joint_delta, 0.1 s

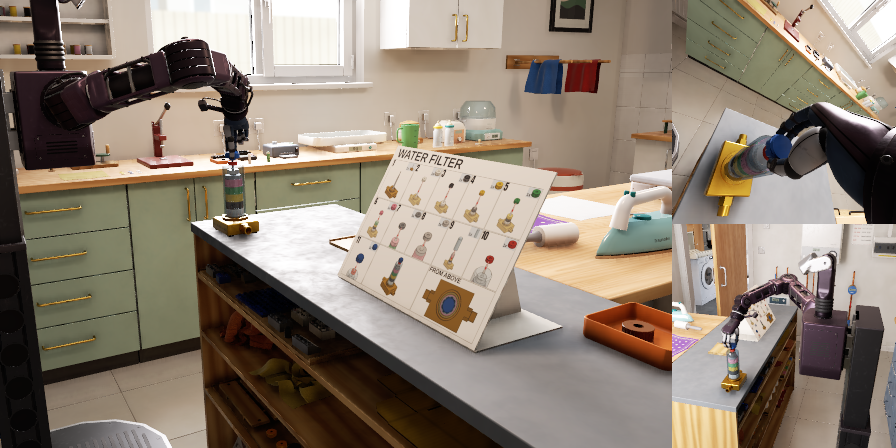R joints 116 52 -118 113 114 -43 -19, 452 -98 209, 0 0 -100, 35 94 0, 29, tips 13 19 104, 21 61 105, 5 61 105, -9 34 51, -17 33 46. Torso joints 723. Base. Camera -122 -1652 419, 48 84 -24, 87 -50 -1

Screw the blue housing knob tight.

R583486409586261559922485t502515496i499492498m500492498r500500498l500500498 B500500500
